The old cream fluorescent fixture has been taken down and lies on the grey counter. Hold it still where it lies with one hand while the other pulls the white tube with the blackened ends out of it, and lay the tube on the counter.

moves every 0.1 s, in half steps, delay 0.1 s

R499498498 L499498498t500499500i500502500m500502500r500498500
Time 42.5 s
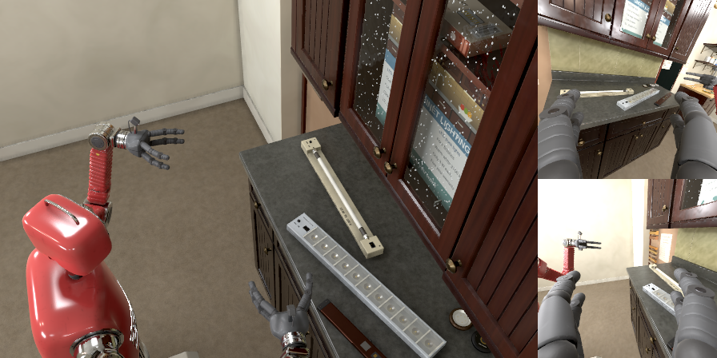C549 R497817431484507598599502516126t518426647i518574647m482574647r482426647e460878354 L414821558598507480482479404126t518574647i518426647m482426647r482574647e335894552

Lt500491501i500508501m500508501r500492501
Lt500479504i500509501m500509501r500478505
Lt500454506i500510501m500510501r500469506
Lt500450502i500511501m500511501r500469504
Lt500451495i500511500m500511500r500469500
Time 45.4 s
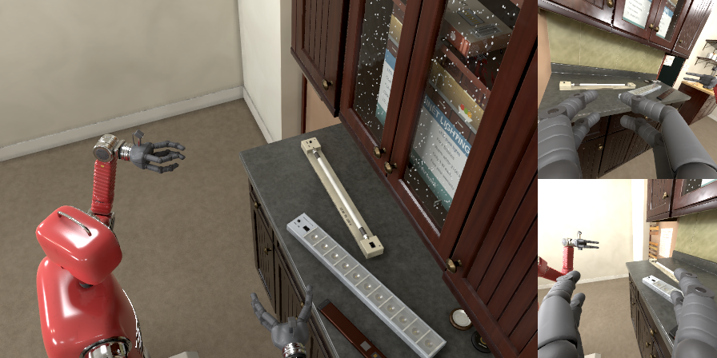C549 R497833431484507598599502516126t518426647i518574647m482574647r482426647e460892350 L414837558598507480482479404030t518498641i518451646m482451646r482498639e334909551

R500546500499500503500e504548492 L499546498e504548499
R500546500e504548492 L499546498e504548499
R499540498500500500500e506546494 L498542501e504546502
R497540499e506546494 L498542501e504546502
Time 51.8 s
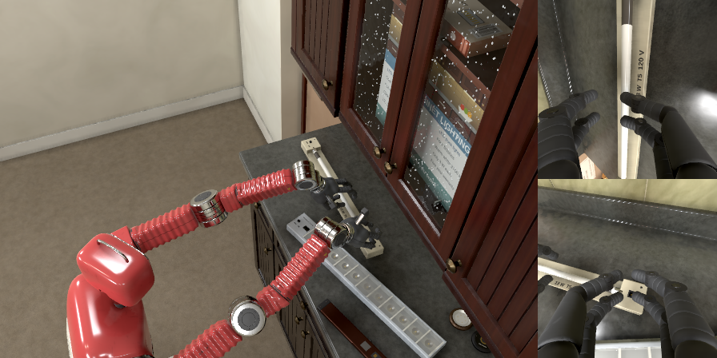C549 R568867507561565546562498421012t518486647i518514647m482514647r482486647e472855430 L549878547555581520424558471027t518494639i518451646m482451646r482495636e440858526

hold
hold
hold
L497496499
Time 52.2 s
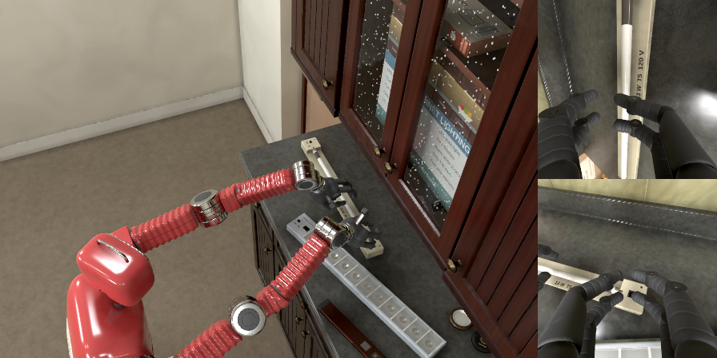C549 R568867507561565546562498421012t518486647i518514647m482514647r482486647e472855430 L549878547555581520424558471023t518490635i518451646m482451646r482489630e440858526

hold
hold
R497504499 L497506499501504502500
R494514499 L497516499499506503500
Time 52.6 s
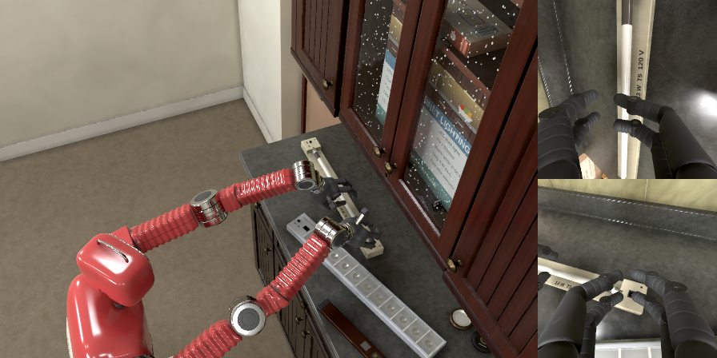C549 R568867507561565546562498421012t518486647i518514647m482514647r482486647e473856430 L549878547555581520424558472022t518490635i518451646m482451646r482489630e440858527

R496524498 L498526501499506503500
R498528497 L499530503498506501500
R497526499 L499528503500506500500
R496524501 L501526502500504500500
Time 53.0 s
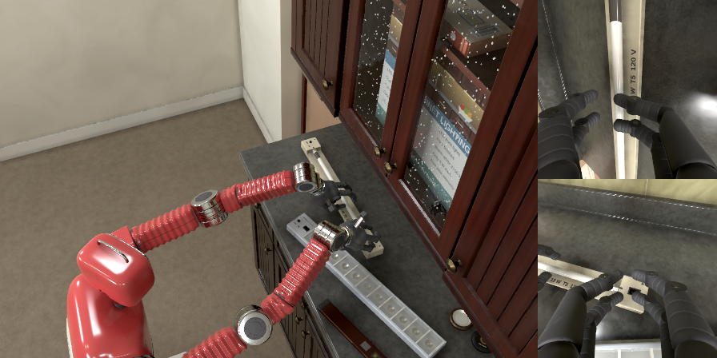C549 R568873507561565546562498421012t518486646i518514647m482514647r482486647e478864425 L549884548554582517422557475022t518490635i518451646m482451646r482489630e439863530

R497520499 L503522501
R499516498 L501516502
R497512499 L501510502
R499514498 L501506502
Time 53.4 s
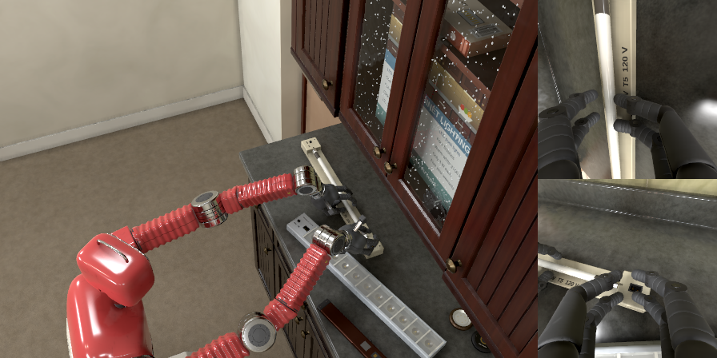C549 R568876507561564546562498421012t518486647i518514647m482514647r482487646e479867423 L549889548554582517421557476022t518490635i518451646m482451646r482489630e440865531

hold
Rr500498501 Lr500501500
hold
Lr500503501
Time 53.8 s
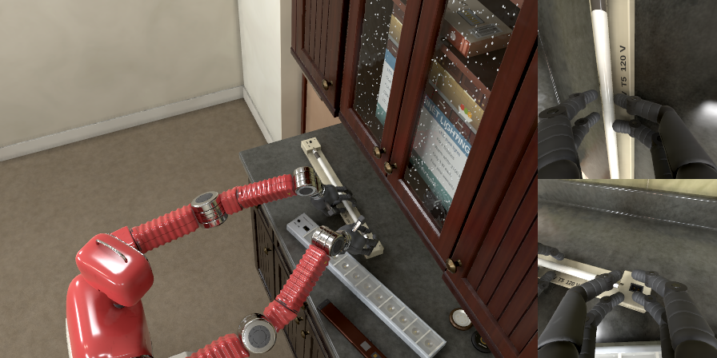C549 R567876507561564547562498422012t518486647i518514647m482514647r482487646e479868423 L550889548554582517421557476022t518490635i518451646m482451646r482488629e440865530

R502514499r500497501 L503498501r500504502
R502520499 L504500499t500501501r500504504
R503526498 L506500501t500501500r500505505
R504532499r500496502 L506502501t500500499r500504505
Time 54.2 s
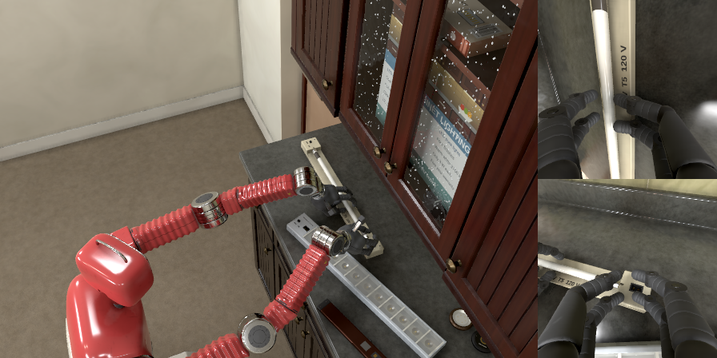C549 R567876507562563547562498422012t518486647i518514647m482514646r482487646e479868423 L550889548554582517422557476023t518490635i518451646m482451646r482489629e440864529

R504534499 L506504501t500500499r500503505
L506506501r500501504
R504502502500500500500 L504502502r500500502
Rr500495503 Lr500499500
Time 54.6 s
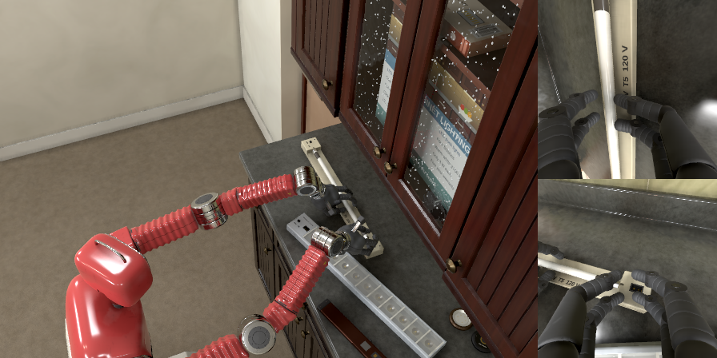C549 R567876507562563547562498422012t518486647i518514647m482514646r482488646e479868423 L550889548554582517422557476023t518490634i518451646m482451646r482490632e440864528

Lr500499498
Rr500495503 Lr500501497
Rr500494502 Lr500502497
Rr500494502 Li500513500m500513500r500504498
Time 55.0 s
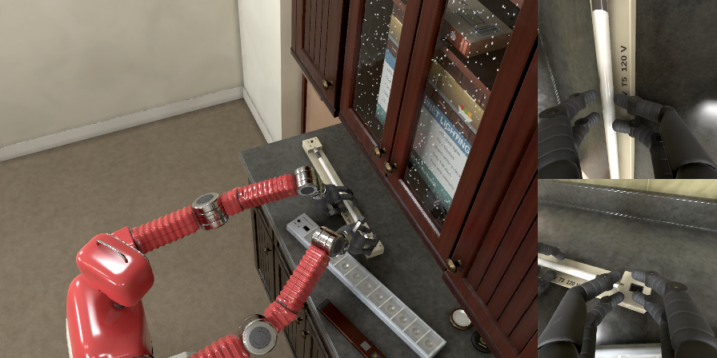C549 R568876507562562547562498422012t518486647i518514647m482514647r482487647e480868423 L550889548554582517421557476023t518490634i518451646m482451646r482488628e440864528

Li500517501m500517501r500505501
Rr500494502 Li500516501m500516501r500504504
Li500515500m500514500r500502505
Rr500494502 Li500517499m500516499r500498503
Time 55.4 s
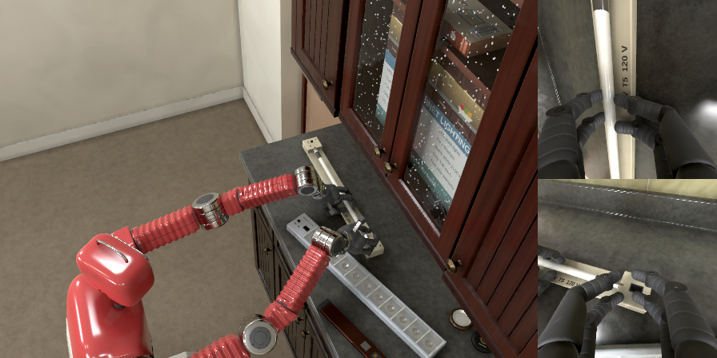C549 R568876507562563547562498422012t518486647i518514647m482514647r482487647e480868423 L551889548555582517422557476012t518490634i518461648m482463648r482491628e440863528

Lm500516498r500495501
Rr500494502 Lr500493500
R500504500 Lr500492499
Rr500494502 Lr500491498
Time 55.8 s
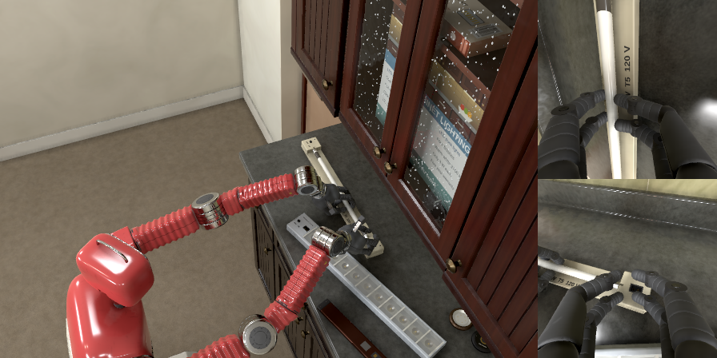C549 R568876507562562547562498422012t518486647i518514647m482514647r482486647e480868423 L551888548555582517422557476010t518490634i518464648m482466648r482490631e440863528

hold
Rr500494502
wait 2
Lt500501502i500491500m500489500r500502503
Li500485499m500482499r500503504
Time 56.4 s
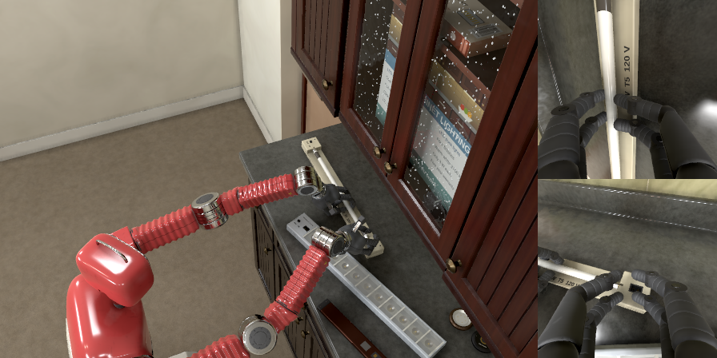C549 R568876507562562547562498422012t518486647i518514647m482514647r482486647e480869423 L550888548555582518422557475010t518490634i518463649m482465648r482489632e440864528

Li500481498m500480499r500505505
Li500489499m500489499r500507506
Li500502500m500502500r500508507
Li500508501m500508501r500509507
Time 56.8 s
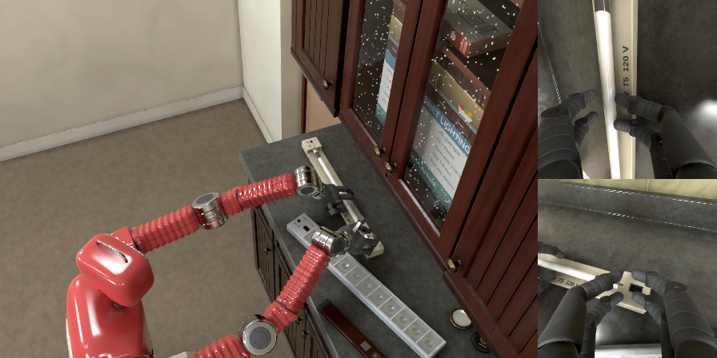C549 R568876507562562547562498422012t518486647i518514647m482514647r482486647e480869423 L550888548555582517422557476028t518491636i518447648m482447648r482489633e440863528

L500504500i500509501m500508501r500510507
Lm500506501r500509506
Lm500503500r500509504
Lr500509503
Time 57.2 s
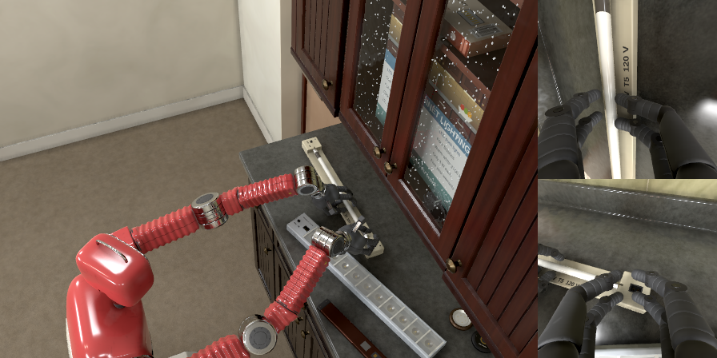C549 R568876507562562547562498422012t518486647i518514647m482514647r482486647e480869423 L550888548555582517422557476019t518491636i518456649m482456649r482490634e440863528

Lr500509502
Lr500508503
hold
R500512500 L500506500r500505505
R501518502 L501508502501498502500r500504506
R501526502 L503508501r500502506
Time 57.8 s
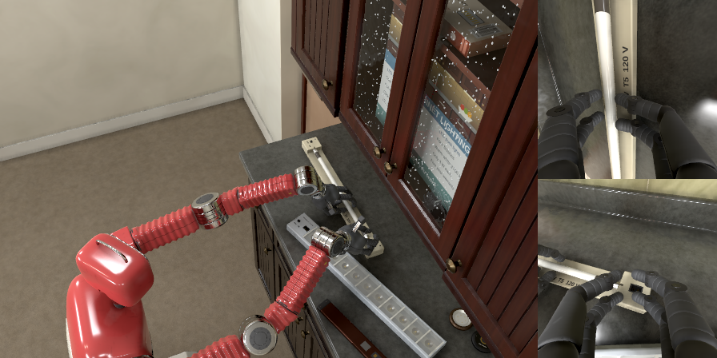C549 R568876507562562548562498422012t518486647i518514647m482514647r482486646e480869422 L550888548554582518421557476019t518491636i518456649m482456649r482491633e441863527

R504532502r500494502 L504510502503498501500r500502506
R506536501 Lr500502505
R506540501 L507512503501500502500r500502503
Rr500492503 Lr500503501
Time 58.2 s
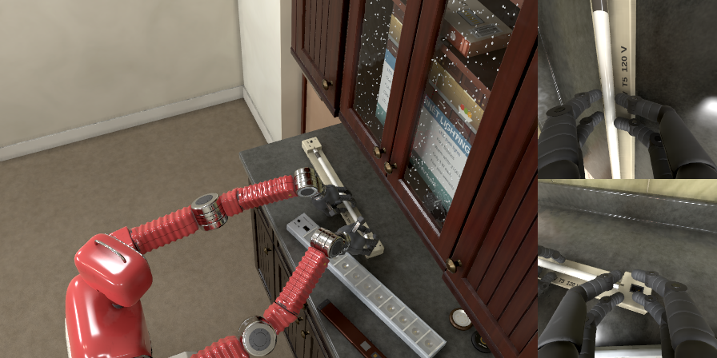C549 R568876507563561548562498422012t518486647i518514647m482514646r482487646e480870422 L550888548554582519422557476019t518491636i518456649m482456649r482489635e441863527

Lr500505500
Lr500507498
Lt500501500r500509498
Rr500491503 Lt500502500i500508498m500509498r500510500
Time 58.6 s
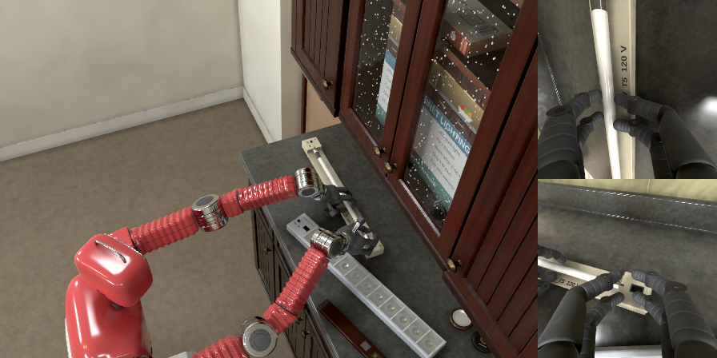C549 R568876507563560549562498422012t518486647i518514647m482514646r482487646e480870422 L550889548553582520421557476018t518490635i518456649m482456649r482489631e441863525

Lt500504501i500525498m500524498r500510504
Rr500491504 Lt500506504i500522500m500522500r500508509
Rm500499501r500491504 Lt500507506i500520500m500519500r500500506
Lt500506507i500522498m500521499r500492502
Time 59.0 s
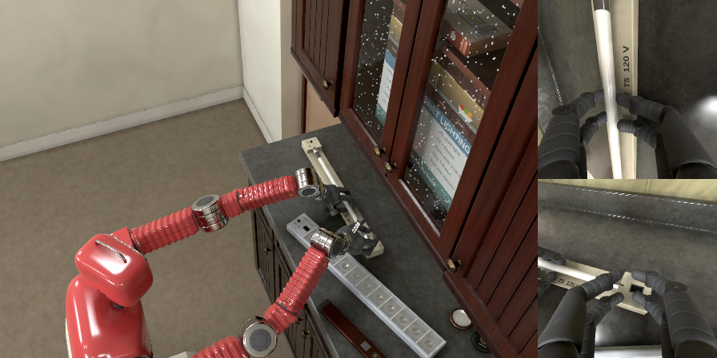C549 R568876507563561548562498422012t518486647i518514647m482514646r482487645e480870422 L551888548554582520422557477013t518493636i518464650m482466649r482494631e441862525

Lt500505507i500522497m500522497r500488499
Rr500490504 Lt500504507m500520497r500488499
Lr500487498
Rr500490504
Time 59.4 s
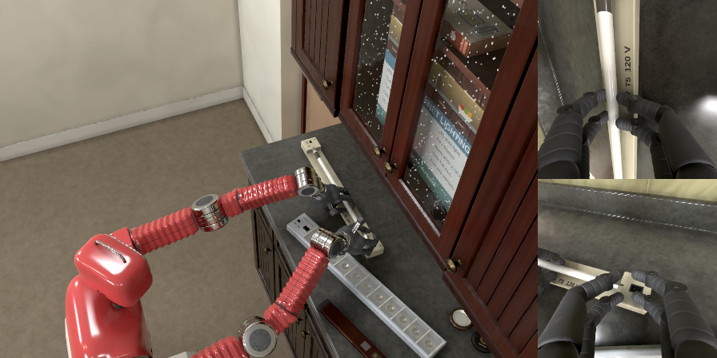C549 R568876507563560548562498422012t518486647i518514647m482514647r482486646e480870422 L550888548554582520422557476011t518492641i518465651m482466651r482491636e441862525

Rr500490505 Lr500491498
Lr500491497
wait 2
R507542500 L505512504
R507544500r500488504 L505506504
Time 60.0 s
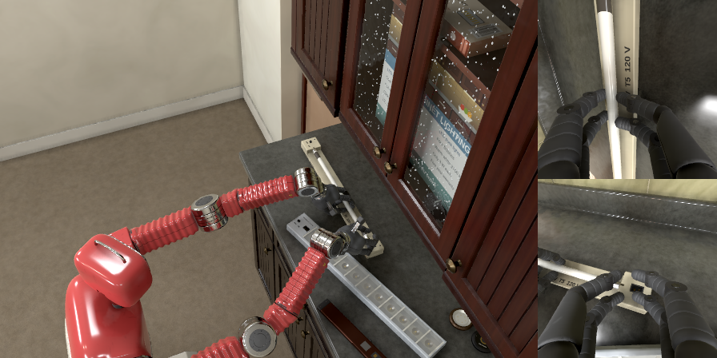C549 R567876507563560549562498422012t518486647i518514647m482514647r482487646e480870422 L550888548554582520422557475011t518492641i518465651m482466651r482490636e441862525

L504500502
R506546501 L502494503
Rr500487504 L501490502t500501500r500489494
Rm500499499 L501484502t500500499i500519496m500518496r500487492
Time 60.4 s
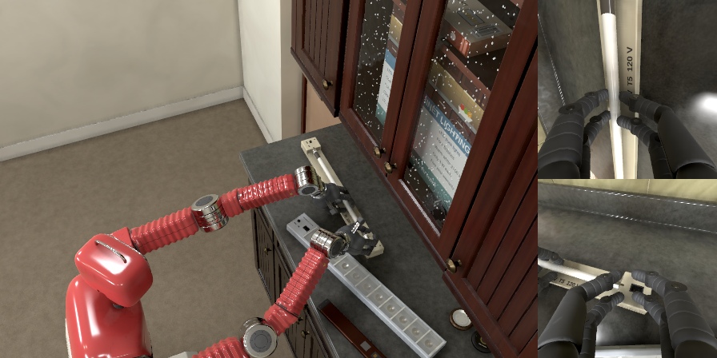C549 R568876507563560549562498422012t518486647i518514647m482514647r482487646e480871421 L550886548553582520422557475012t518496644i518468651m482470651r482493640e441860523

L498478501r500486491
L497478499m500514497r500493496
Rr500486505 L496480501i500511498m500512498
Rm500499500 L496478498i500509498
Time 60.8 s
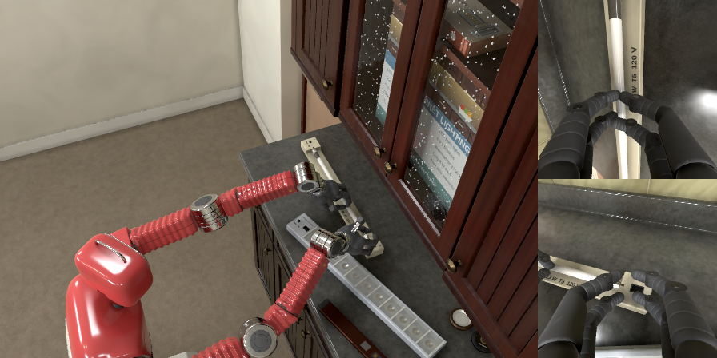C549 R568876507563560549562498422012t518486647i518514647m482514646r482487646e480871421 L549881548554582519421557476000t518496643i518484648m482478650r482485635e441857521

L497488499m500511497
Rr500485505
Lt500498499
L504502502
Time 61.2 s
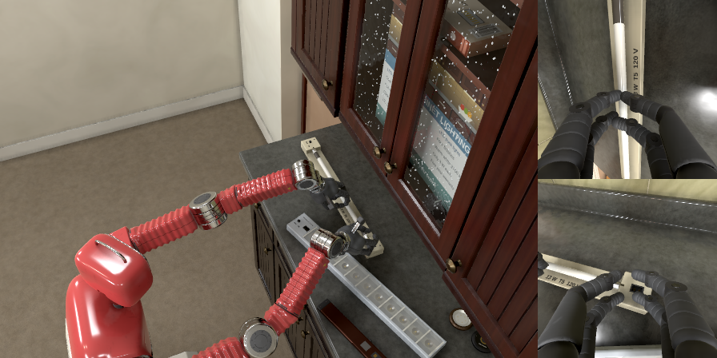C549 R568876507563560549562498422012t518486647i518514647m482514646r482487646e480871421 L548879548553582519421557476000t518497643i518486648m482479650r482486636e441856523

Rr500484505
Rm500498500
R503502501500500500500
Rr500483506
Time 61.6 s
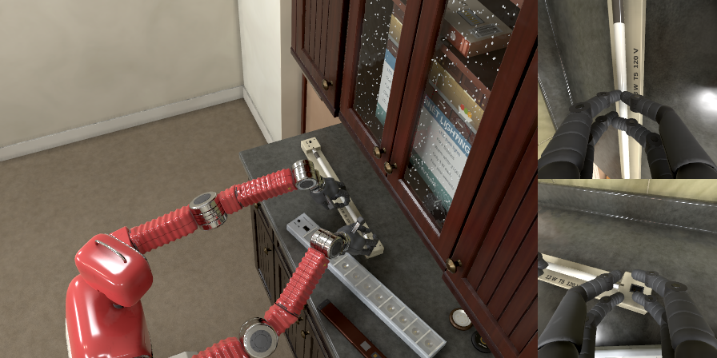C549 R568876507563560549562498422012t518486647i518514647m482514646r482486646e481871421 L549879548553582519421557476000t518497643i518486648m482479650r482486636e441856522

hold
Rm500501500r500489503
Rr500492502
Rr500507498
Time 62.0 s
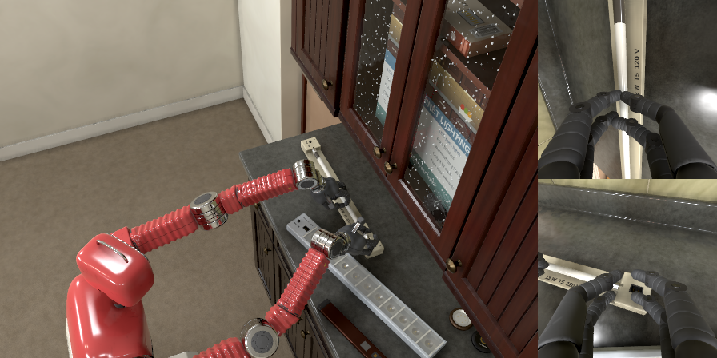C549 R568876507563560549562498422012t518486647i518514647m482513646r482472651e481871421 L549879548553582519421557476000t518497643i518486648m482479650r482486636e441856522

Rr500513496 Lt500504501i500500499m500504497r500501498
Rm500502501r500513496 Lt500488487i500484499m500484498r500505497
R500502500r500510496 Li500478501m500481499r500504497
Rr500508497 Li500477502m500478500r500502496
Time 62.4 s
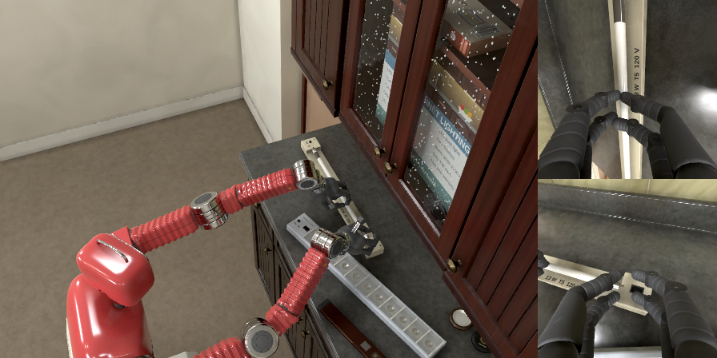C549 R568876508563560549562498422012t518486647i518514647m482514646r482481648e481871421 L549879548553582519421557476000t518489635i518475648m482470649r482489633e441856522

Rm500501501r500508497 Li500475500m500477498r500499495
Rr500509496 Li500478498m500483498
Rr500510496
Lr500500499
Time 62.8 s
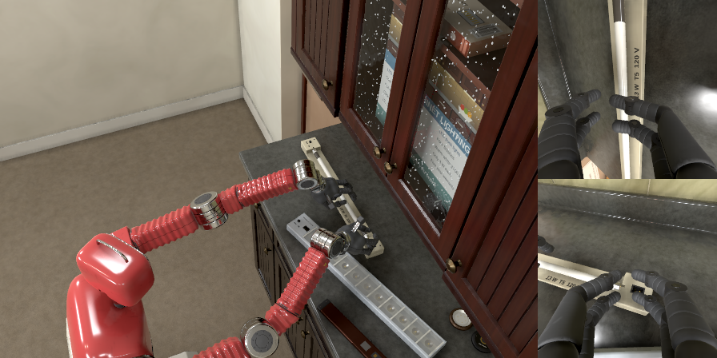C549 R568876508563560549562498422012t518486647i518514647m482514647r482482648e481871421 L549880548553582519421557476017t518485631i518451648m482449647r482488628e441856522

Rr500511496 Lt500500498
Rr500511496 Lt500498496
Rr500512496 Lt500498495
Rr500512495
Rr500513495
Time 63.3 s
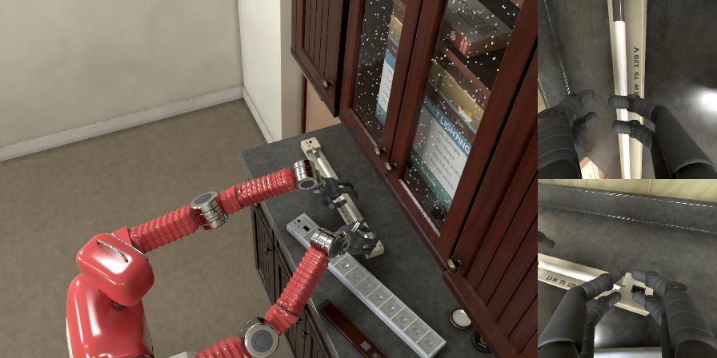C549 R568876508563560549562498422012t518486647i518514647m482515647r482483648e480871421 L549880548553582519421557476021t518483626i518446647m482446647r482488628e441856522

Rr500514495 Lt500500499
hold
Rm500499500r500514494
Rm500498500r500514494 L500500500
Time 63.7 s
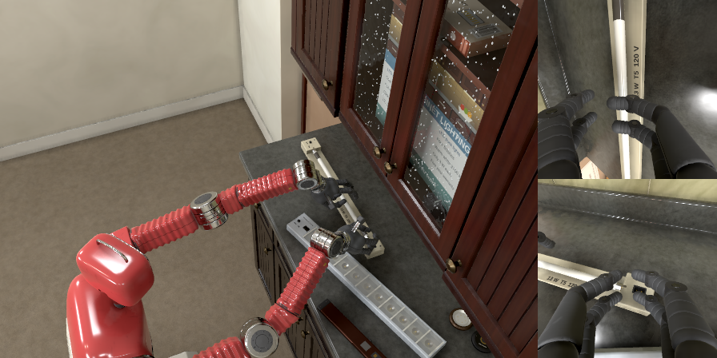C549 R568876508563560549562498422012t518486647i518514647m482516647r482484647e480871421 L549880548553582519421557476021t518483625i518446647m482446647r482488628e441856522

Lt500500501
Rm500497500
Rr500514494
Rm500496500 Lt500501501
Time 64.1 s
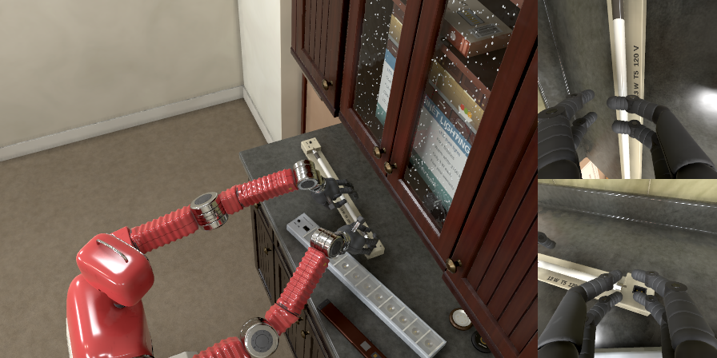C549 R568876508563560549562498422012t518486647i518514647m482516647r482485647e480871421 L549880548553582519421557476021t518483626i518446647m482446647r482488628e441856522

Rr500514494 Lt500501502
Rm500496499
Lt500501502
Rm500496499 Lt500500501
Rr500514494 Lt500499498
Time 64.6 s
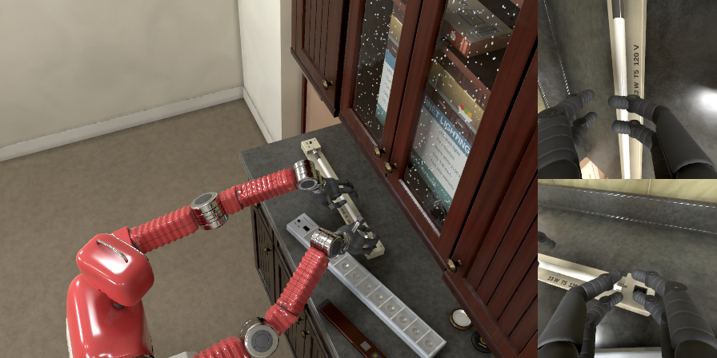C549 R568876508563560549562498422012t518486647i518514647m482515647r482485647e480871421 L549880548553582519421557476022t518485628i518446647m482446647r482488628e441856522

Rm500496499 Lt500499497
Lt500499497e495494503
Rm500495498
Lt500500499
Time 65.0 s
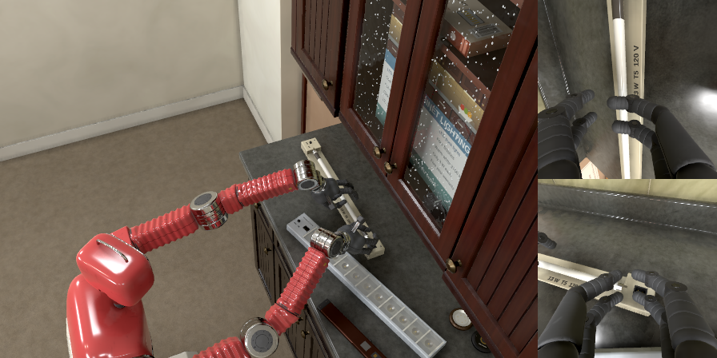C549 R568876508563560549563498422012t518486647i518514647m482514647r482486647e480871421 L549880548553582520421557476021t518483625i518446647m482446647r482488628e440855522

Rr500514494 Le498494501
hold
Rr500512495
Rr500511495e502502499 Lt500500501e497494499
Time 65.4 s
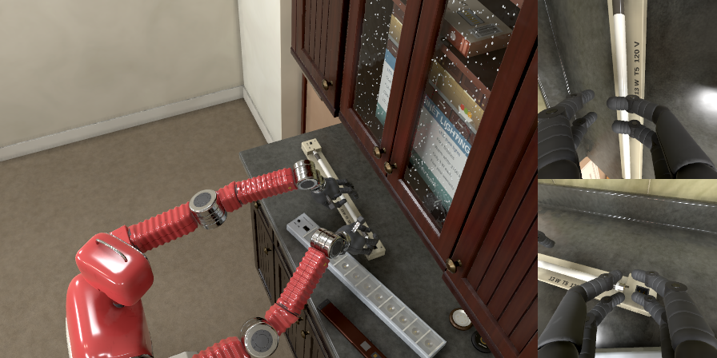C549 R568876508563560549562498422012t518486647i518514647m482513646r482488646e480871421 L549880548553582519421557476021t518483625i518446647m482446647r482488628e440854522

Rr500510495
Rm500497500 Lt500500501
Rr500510496e502502499 Lt500500501e499492498
Rr500509496 Lt500501502
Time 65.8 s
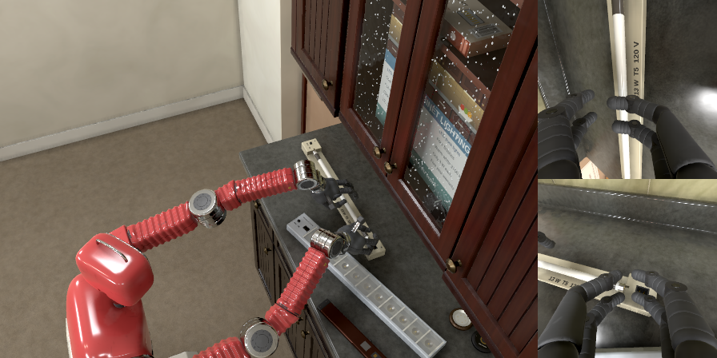C549 R568876508563560549562498422012t518486647i518514647m482513646r482488646e480870421 L549880548553582519421557476021t518483626i518446647m482446647r482488628e440853522

R502498496 L499496498t500536520i500532500m500532500r500534519
R504492495m500498500r500508496 L499498496503500501500t500538520
R506490494 L503500493507500503500
R504490492m500501500r500500501 L503500491511500502500e513510465
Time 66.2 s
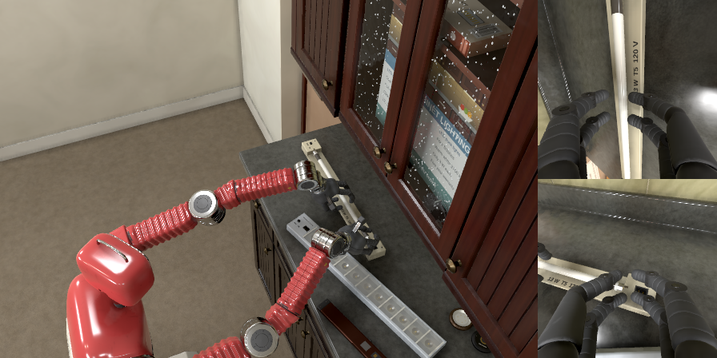C549 R569876507563561548562498422012t518486647i518514647m482512646r482494643e480870421 L549880548553582520421557477027t518514645i518471648m482471648r482514645e440852522

R503498493r500493503 L503502486511500502500r500505501e510508475
R502508496m500502500r500492504 L502502492514500503500t500502500e505504485
R500518500r500494502 L504502488514500503500
R502526499r500496501 L504498488513500501500e511512466
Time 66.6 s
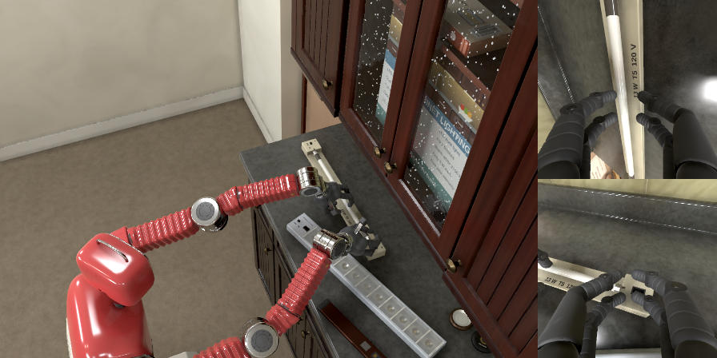C549 R569876507563560549563498422012t518486646i518514647m482513646r482489645e481870420 L550881546551581528420557483028t518522646i518477647m482478647r482522647e442854515

R504536499m500502501 L501502494508500502500e511514469
R504542499r500495502 L501506497
R504548499r500494503
R507548500m500502502 Le498496504
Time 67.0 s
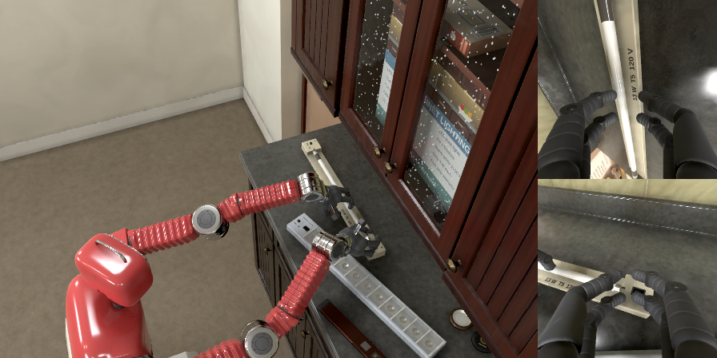C549 R569877507564558550563498422012t518486646i518514647m482513645r482489645e481872420 L550881545551580531419557485028t518522647i518478647m482478647r482522647e443855510

R507548500r500493503 Le497494509
Rr500492504 Le496492512
Rm500502503r500491504 Le496492512
Rm500503503 Le496490512
Rr500490505 Le496490512
Rr500489505 Le496494512
Rm500504503 Le496494512
Rr500488505 Lt500484500i500481500m500481500r500482498e496494512
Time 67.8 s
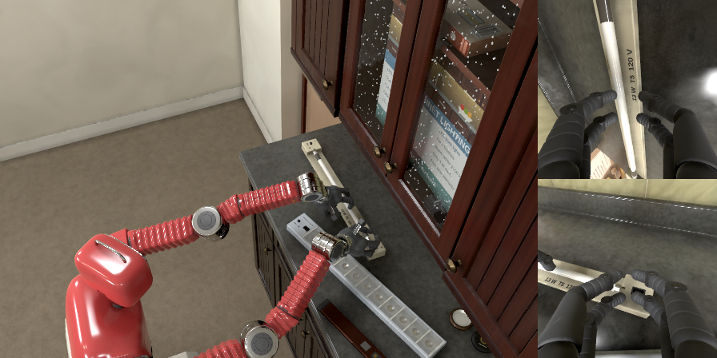C549 R569877507565558550563498422012t518486646i518514647m482513646r482489645e481872420 L550881545551580531419557485028t518522647i518478647m482478647r482522647e444856509

Rr500487505 Lt500464485i500474501m500474501r500474489e496494512
Rm500505503r500486505 Lt500465483i500474500m500474500r500474488e496494512
Lt500478486i500481499m500480499r500482489e496494512
Rm500506503r500485505 Lt500493494r500489490e496494512
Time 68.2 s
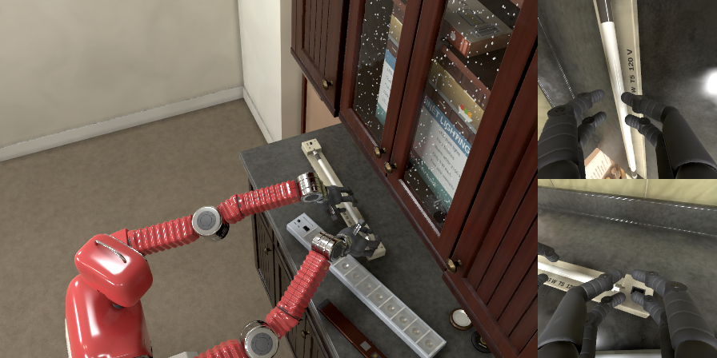C549 R569876506564558550563498422012t518486646i518514647m482513646r482489645e481872420 L550881545551580531419557485019t518489633i518454648m482454648r482498637e444856509

Rr500484505 Le496494512
Lr500496496e496496512
Rr500483506 Le496496512
Rm500507504r500482506 Lt500500499e496496512
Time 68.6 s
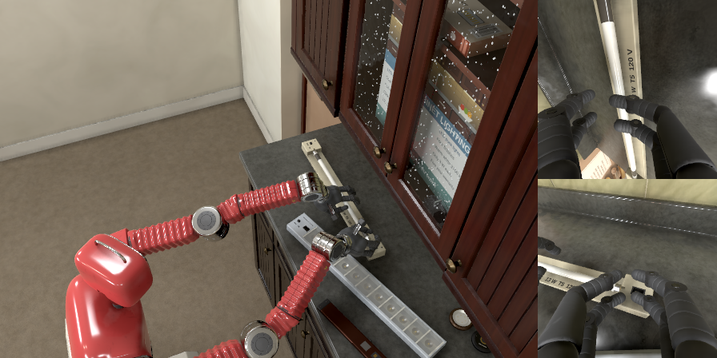C549 R569876506564558550563498422012t518486646i518514647m482512646r482489645e481872420 L550881545551580531419557485022t518485631i518447647m482446647r482490630e444856509

Rr500481506 Lt500498496e496496512
Rm500508504 Lt500498496e496496512
Rr500480506 Lt500499496e496496512
R507550503m500509503 Le496496512
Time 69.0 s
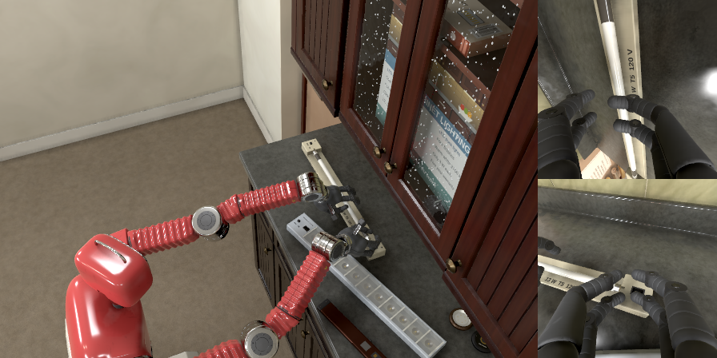C549 R569876506564558550563498422012t518486646i518514647m482512646r482489646e481872420 L550881544551580531419557485021t518484625i518446647m482446647r482489630e444856509

Rm500510503r500479506 Le496496512
Lt500499498e496496512
Rm500511503r500478506 Lt500503503e496496512
Rr500477506 Le496496512
Rr500476506 Lt500503504e496496512
Rm500511504 Le496496512
Rr500475506 Lt500501502e496496512
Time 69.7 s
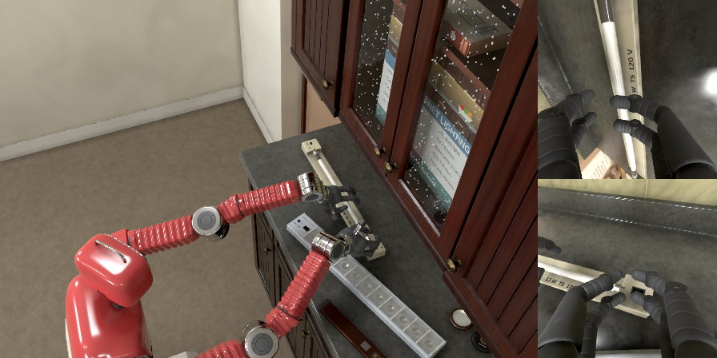C549 R569876506564558550563498422012t518486646i518514647m482512646r482489645e481872420 L550881544551580531419557485024t518487630i518446647m482446647r482489630e444856509

Rm500512504r500474506 Le496496512
Rr500473506 Lt500501502e496496512
Rm500513504 Le496496512
Rr500472506 Lt500501502e496496512
Rr500471506 Lt500501502e496496512
Rm500514504 Lt500501502e496496512
Rr500470506 Lt500502503e496496512
Rr500469506 Le496496512
Rm500515504 Lt500501501e496496512
Rr500468506 L504504502498498501500e496494519
Rr500467506 L505510504494496499500e492492534
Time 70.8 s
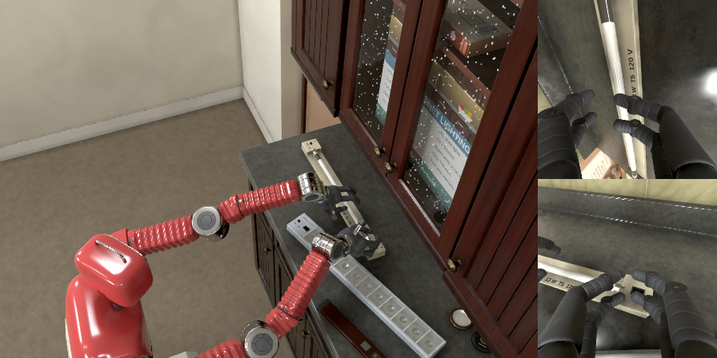C549 R569876506564558550563498422012t518486646i518514647m482513646r482489646e481872420 L550881544551580531419557484027t518489635i518446647m482446647r482489630e443856511

Rm500515504r500467506 L506518506492496498500e492494539
L508524504489494498500e493500529
Rm500515504r500466506 L508528502488494496500e499506524
L508526504488494496500
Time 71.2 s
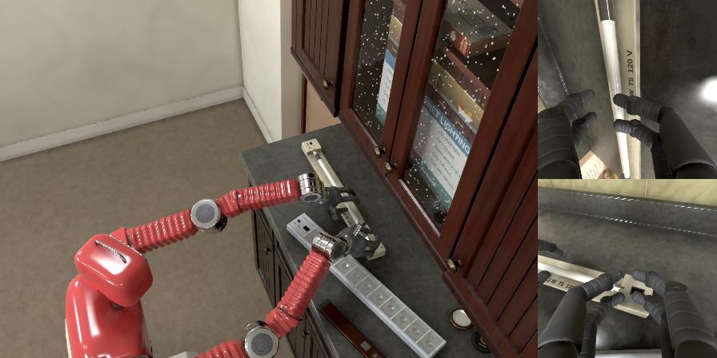C549 R569876506564558550563498422012t518486646i518514647m482514646r482488646e481872420 L551885545551581528421558477027t518489634i518446647m482446647r482489630e442855517

Rr500465506 L508524504489494498500
L508520504
Rr500464506 L509516499497498499500
Rm500514504 L508512504
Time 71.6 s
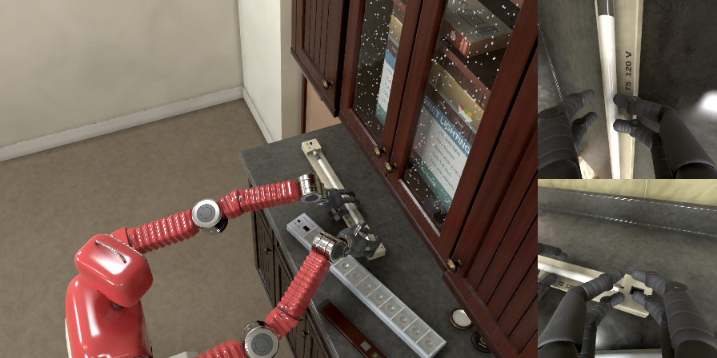C549 R569876506564558550563498422012t518486646i518514647m482515647r482487646e481872420 L552888545552582525423557472027t518489634i518446647m482446647r482489630e442857517

hold
Rm500513504 L506506501498500501500
hold
Lt500501502
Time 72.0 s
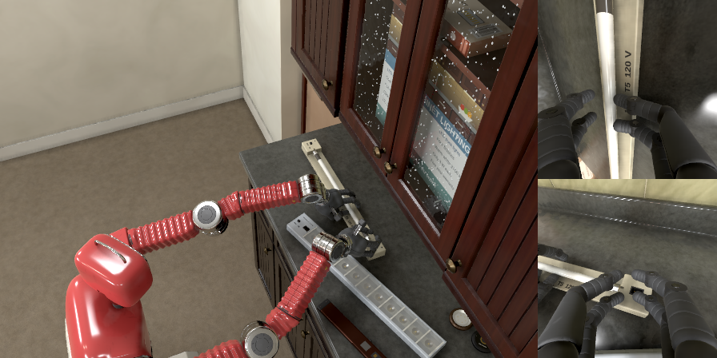C549 R569876506565558550563498422012t518486646i518514647m482515647r482487646e481872419 L552889545552582525423557471027t518490634i518446647m482446647r482489630e443858516

Rr500464505 Lt500503504
Rm500512504 L505502504500500500500t500505506
Lt500502502i500508500m500506500
Lt500500499i500527500m500526500
